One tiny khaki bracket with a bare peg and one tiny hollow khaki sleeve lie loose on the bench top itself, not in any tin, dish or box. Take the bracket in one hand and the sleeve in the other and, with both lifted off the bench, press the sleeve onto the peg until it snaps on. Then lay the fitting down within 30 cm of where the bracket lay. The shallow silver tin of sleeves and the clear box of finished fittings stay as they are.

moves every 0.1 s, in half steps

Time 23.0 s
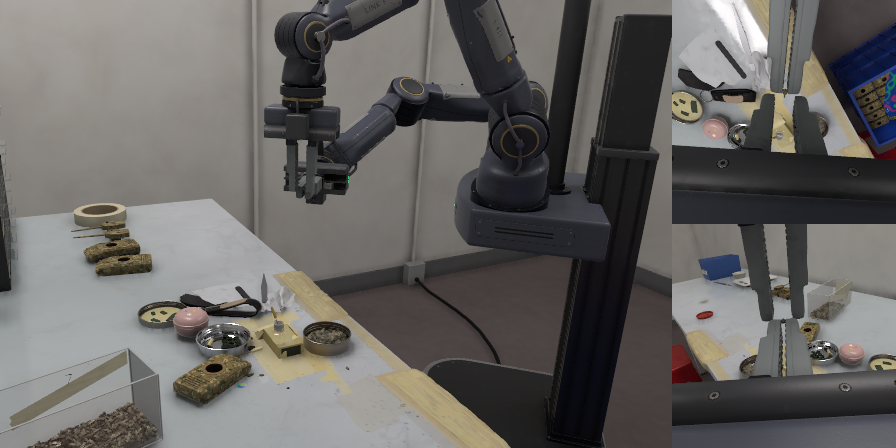C518 R488563480483500401401500517003e541537598 L488562477500600500599500483016e547470517

hold
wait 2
L501500476500496500500
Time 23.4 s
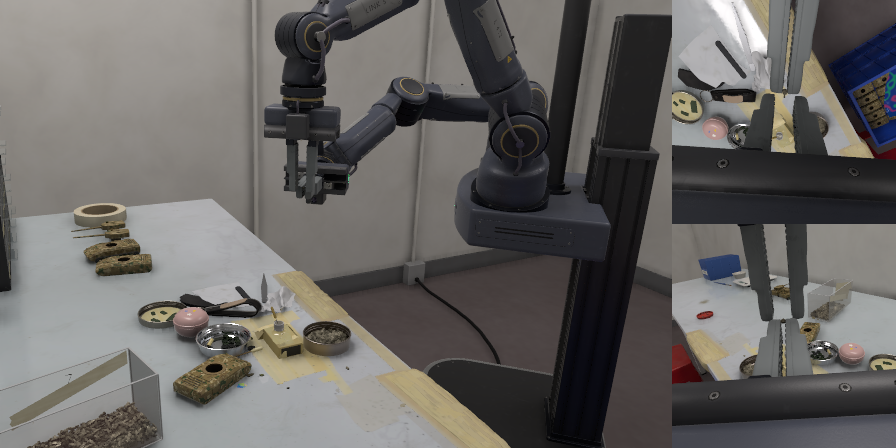C518 R488563480483500401401500517003e541538598 L488562477500600500599500483016e547470517

L502506449500492500500
L513520425500484500500
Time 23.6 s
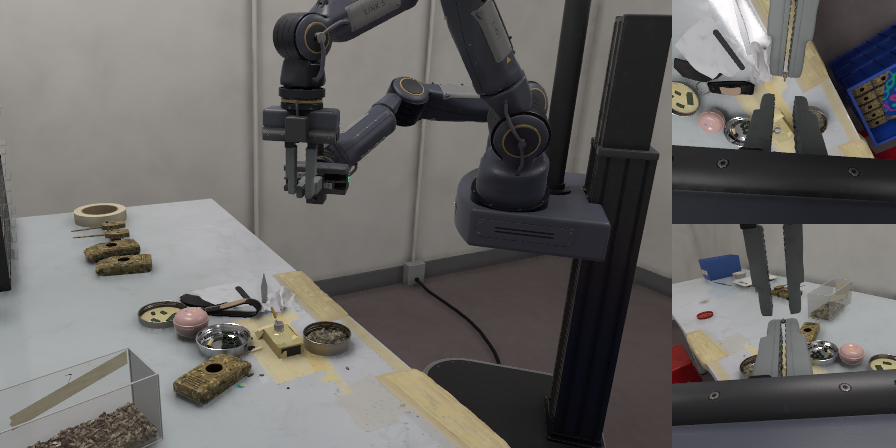C518 R488563480483500401401500517003e541537598 L488562471501600500599499486016e545472515

L526534414498478501500
L536544408498474501500
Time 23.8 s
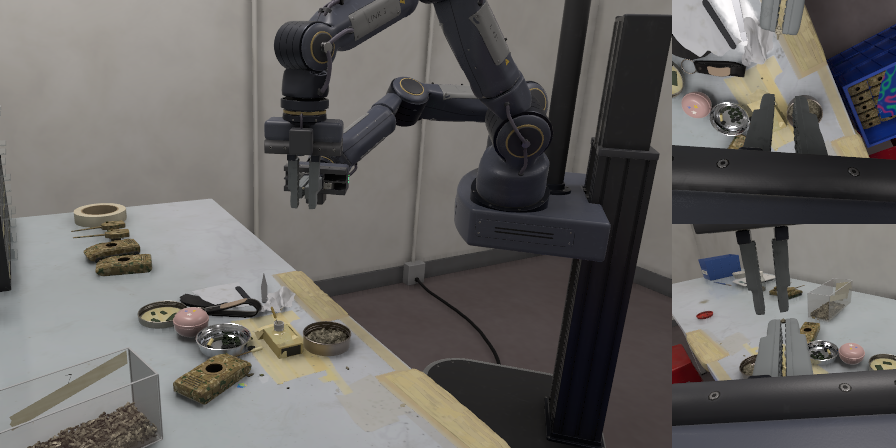C518 R488563479483500401401500517003e541537598 L490566462500600500600500494016e542475512

L540548410500472500500
L541548412500472500500
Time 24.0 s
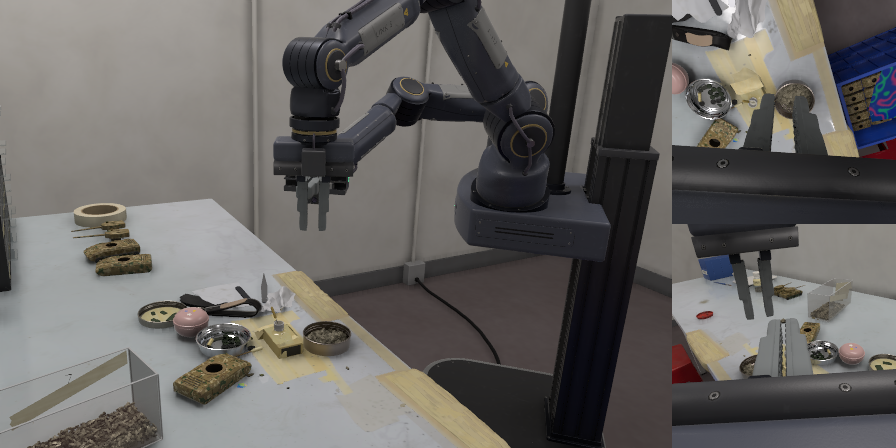C518 R488563480483500401401500517003e541537598 L494572452501600500600499505016e539479507

L541548412498472501500
L541548412498472501500
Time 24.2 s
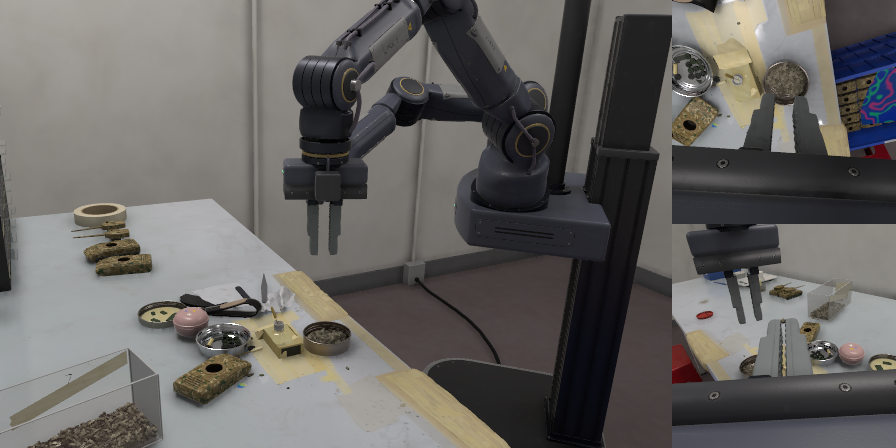C518 R488563480483500401401500517003e541537598 L498577442501600500599499516016e537484502

L541548415498472501500
L539554419498472501500
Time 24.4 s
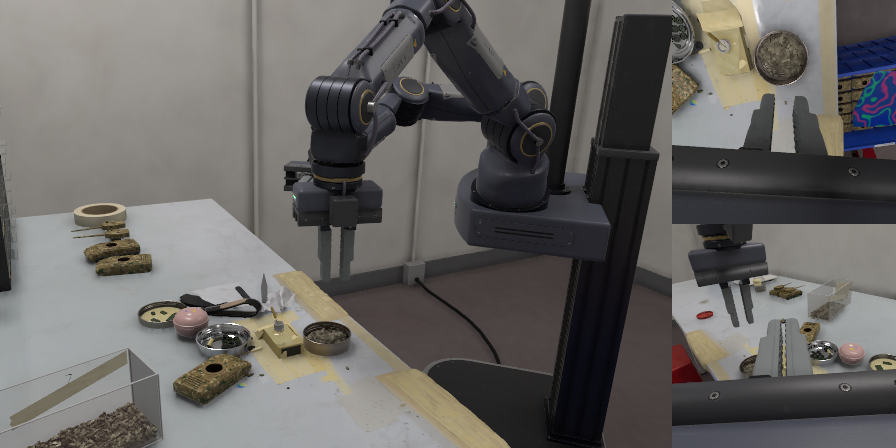C518 R488563480483500401401500517003e541537598 L503583432500600500596500526016e535490496

L534562428500472500500
L523570450500474500500
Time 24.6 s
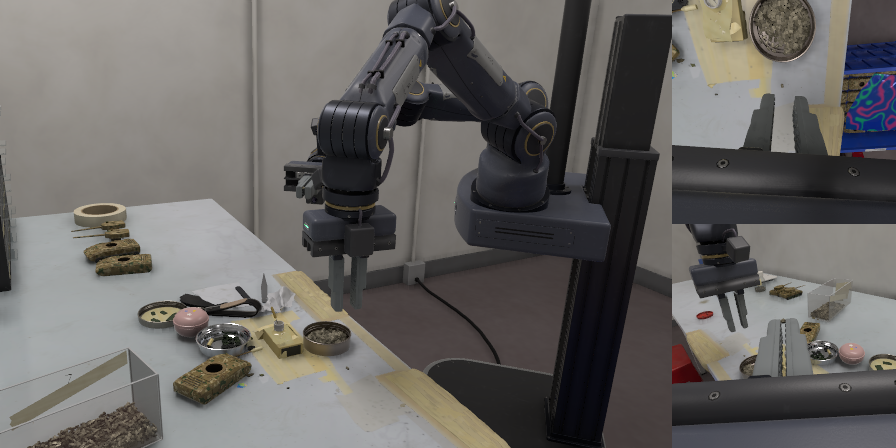C518 R488563479483500401401500517003e541537598 L506590424500600501593499536016e534497490

L514572473498478501500
L506556492498486501500
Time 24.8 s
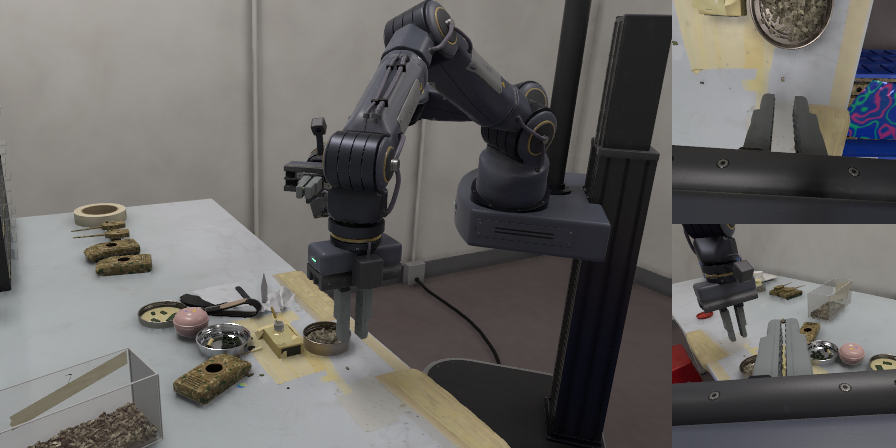C518 R488563479483500401401500517003e541537598 L508598421500600501590499544016e532503486

L503536500
L501516502
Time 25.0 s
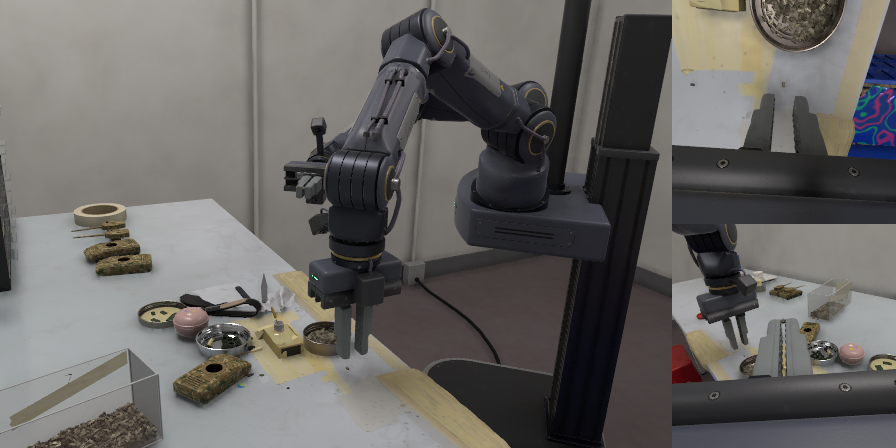C518 R488563480483500401401500517003e541537598 L508603420500600500588500547016e531506485

L503502500
hold
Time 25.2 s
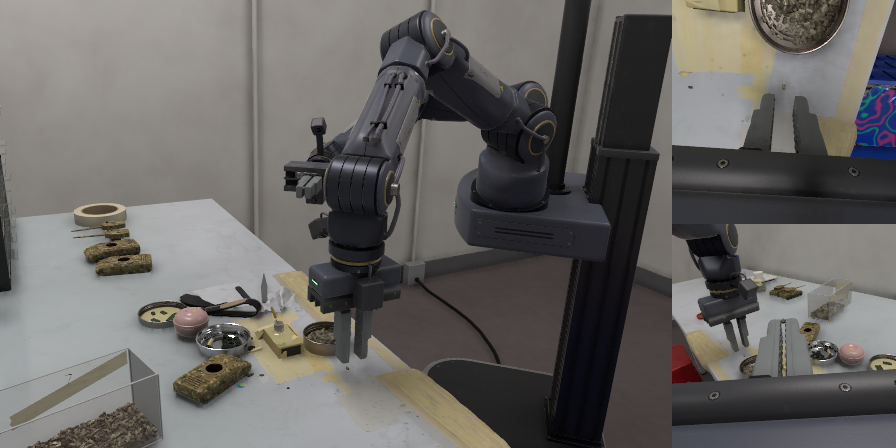C518 R488563480483500401401500517003e541537598 L508603420500600500589500546016e531506485

hold
L501498502
hold
L501500502500498500500
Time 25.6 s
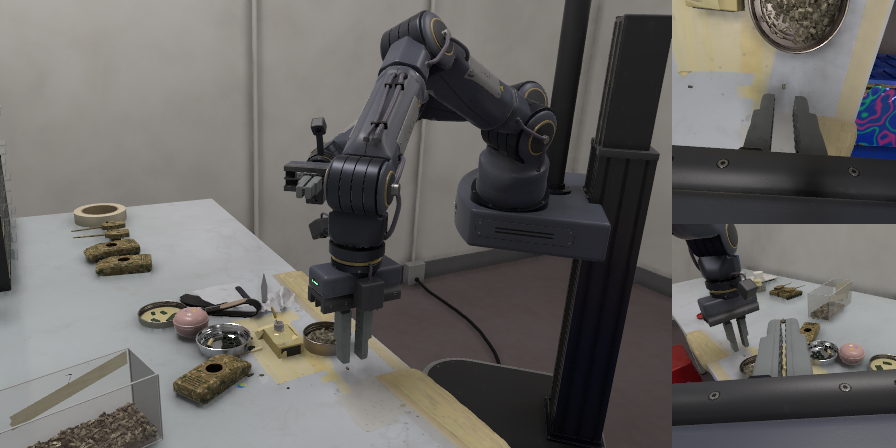C518 R488563479483500401401500517003e541537598 L508603420500600500589500546016e531506485

L503508500500490500500
L503518500500484500500
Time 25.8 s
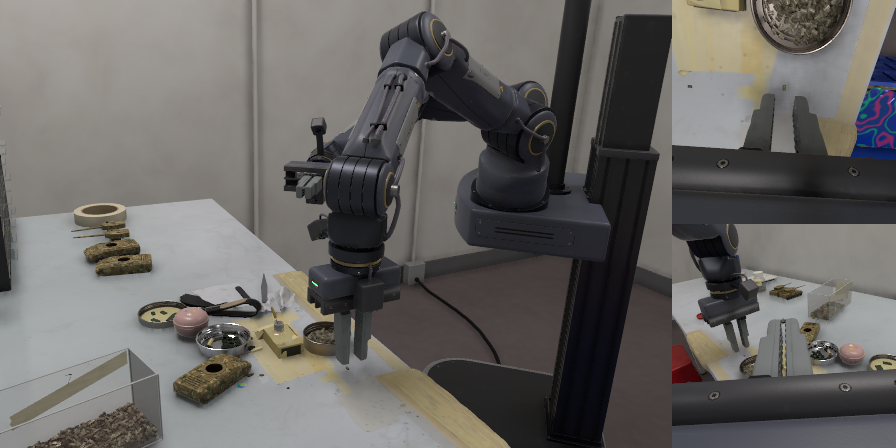C518 R488563480483500401401500517003e541537598 L508604420500600500587500549016e531507485

L503520500500488500500
L503518500
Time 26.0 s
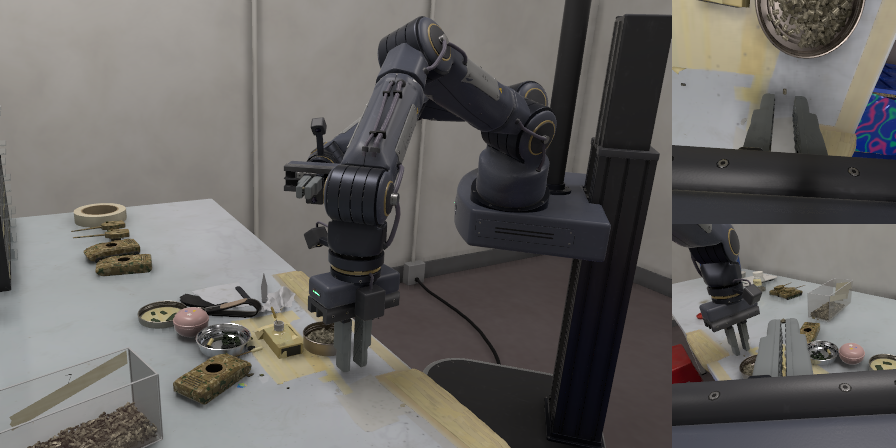C518 R488563479483500401401500517003e541537598 L508607420500600500584499554016e530508484

L501512502
L501508502
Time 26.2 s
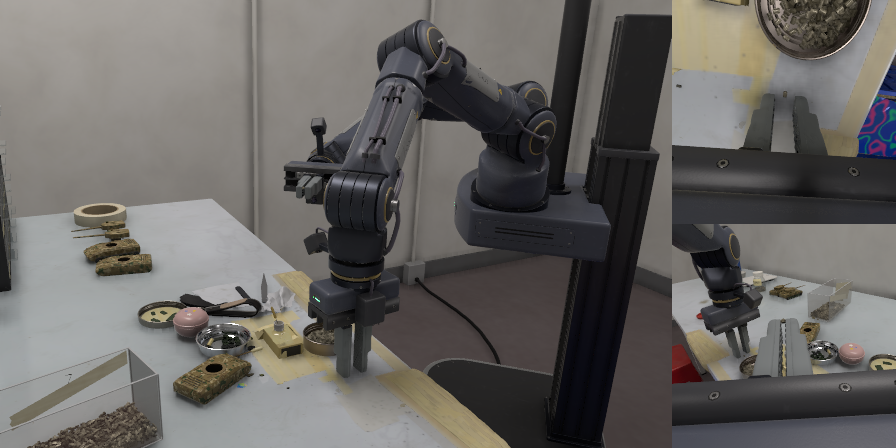C518 R488563479483500401401500517003e541537598 L508608420500600500584500554016e530509484

hold
hold
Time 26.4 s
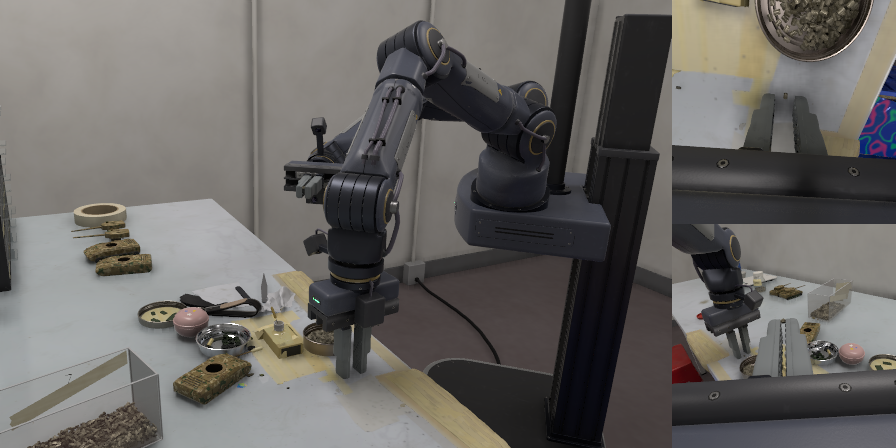C518 R488563480483500401401500517003e541537598 L508609420500600500584500554016e530510484

hold
L501500502500500500484
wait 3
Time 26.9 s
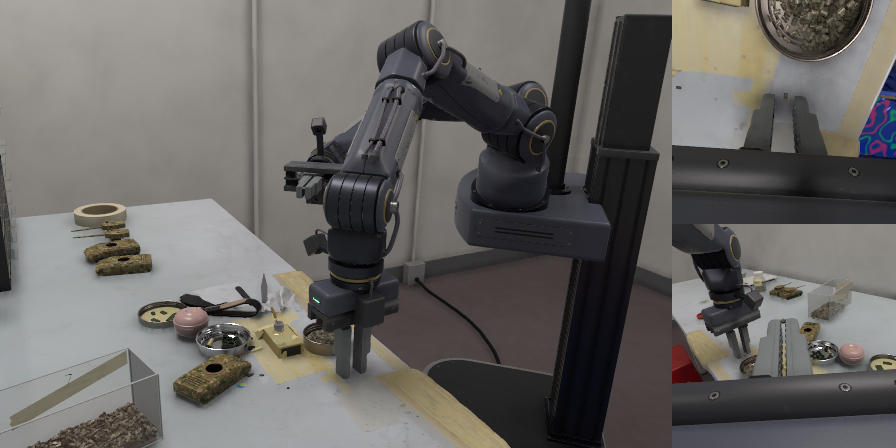C518 R488563480483500401401500517003e541538598 L508609420500600500584500554016e530510484

hold
L505500503
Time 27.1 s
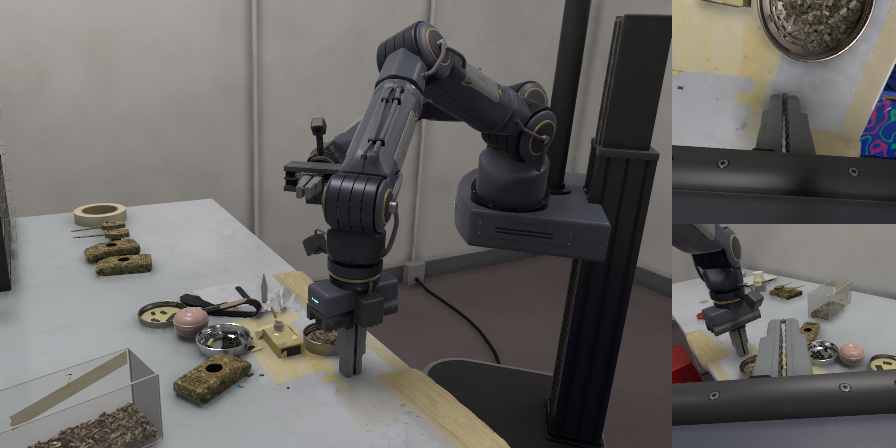C518 R488563479483500401401500517003e541538598 L508609420500600500584500554003e530510484

hold
hold
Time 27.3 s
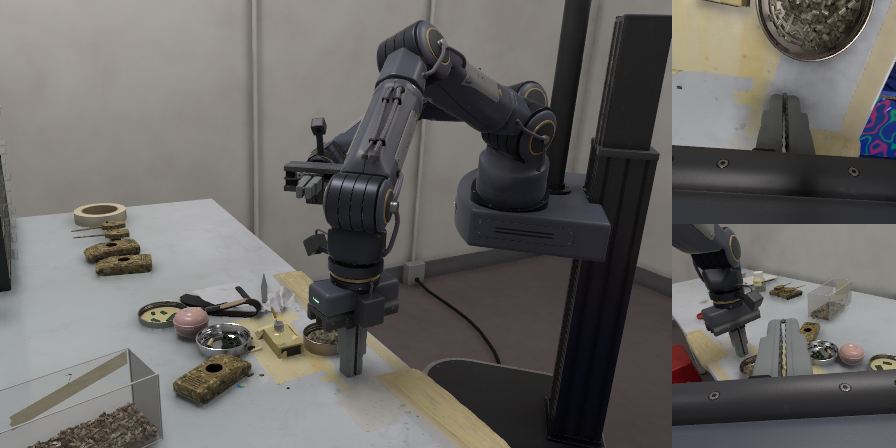C518 R488563480483500401401500517003e541537598 L508609420500600500584500554003e530509484

hold
L503482503500502500500
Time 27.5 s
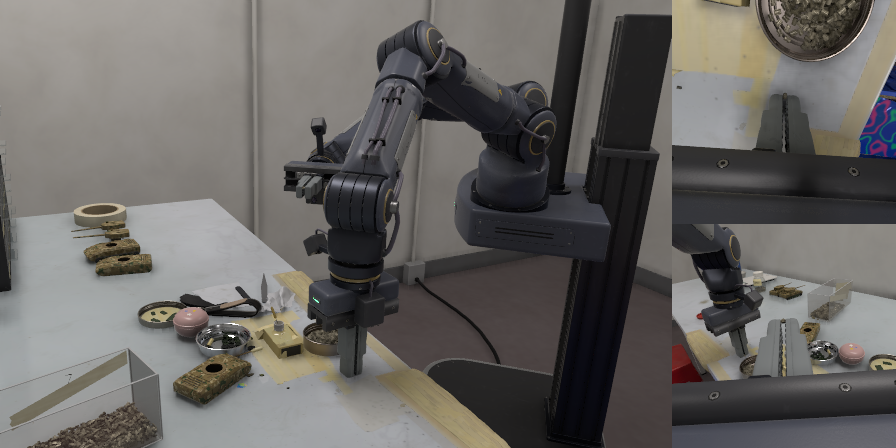C518 R488563479483500401401500517003e541537598 L508609420500600500584500554003e530509484

L501458504500506500500
L494424515500516500500
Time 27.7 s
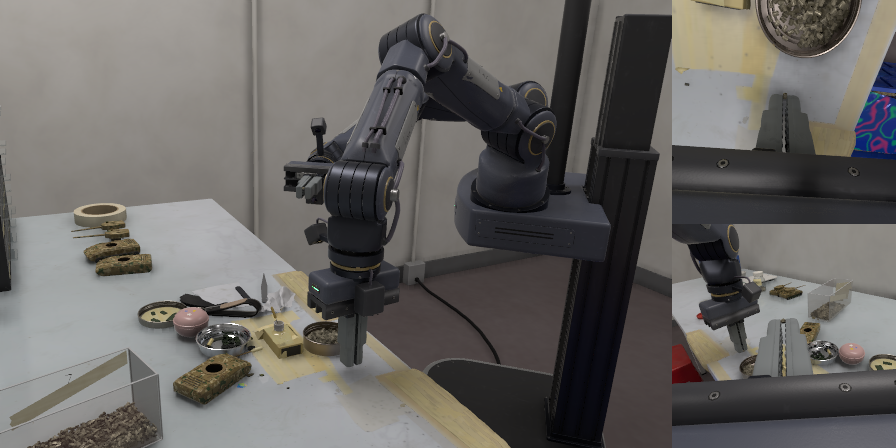C518 R488563479483500401401500517003e541537598 L508603421500600500586500551003e531507485

L488402530500528500500
L476408556500532500500
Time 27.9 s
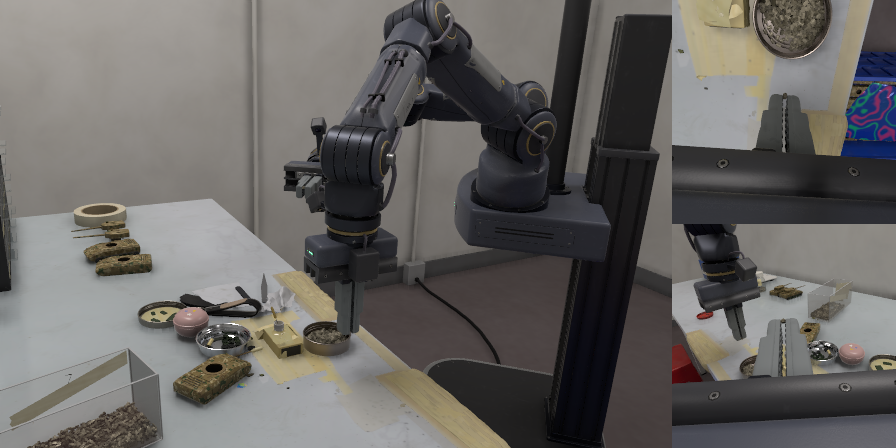C518 R488563479483500401401500517003e541537598 L506592425500600500591500540003e533500488

L464420576500534500500
L460434584502532499500
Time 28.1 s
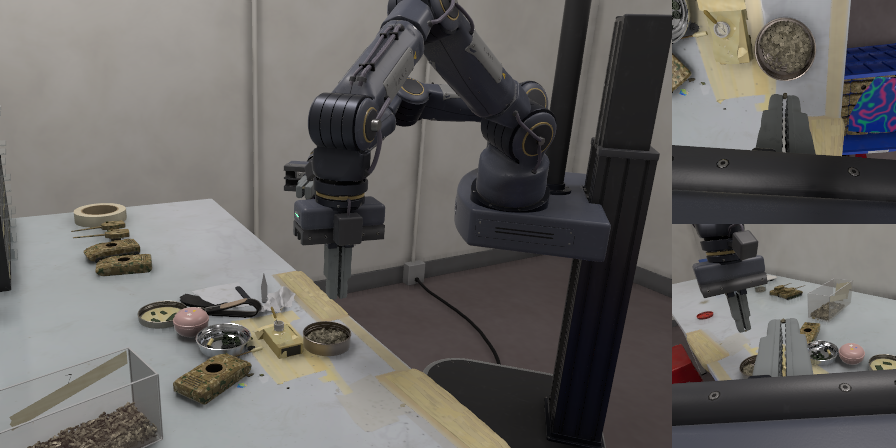C518 R488563480483500401401500517003e541537598 L501584433500600500596500529003e534492494

L460436587502532499500e507452556
L459436588500532500500
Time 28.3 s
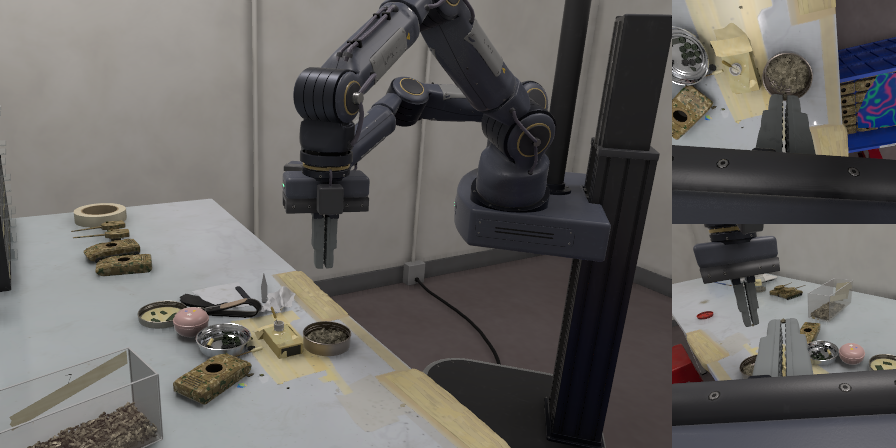C518 R488563479483500401401500517003e541537598 L496578443500600500599500517003e535486501

L460438587500530500500
L460438587500532500500
